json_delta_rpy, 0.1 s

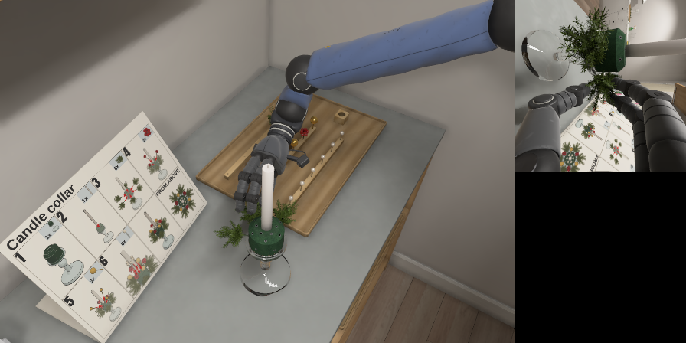R 693 -313 157, -14 93 -35, 9 36 93, 30, tips 0 -28 177, 15 27 177, -15 21 178. Base. Camera 370 175 898, 36 -58 -73, -85 -53 0

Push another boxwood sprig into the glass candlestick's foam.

{"arm": {"position": {"x": 0.3, "y": -0.7, "z": 0.2}, "grip": 0.21, "thumb": {"thumb_x": 0.0, "thumb_y": -1.7, "thumb_z": -0.1}, "index": {"index_x": 0.0, "index_y": 1.5, "index_z": 0.0}, "middle": {"middle_x": 0.0, "middle_y": 2.0, "middle_z": 0.0}}}
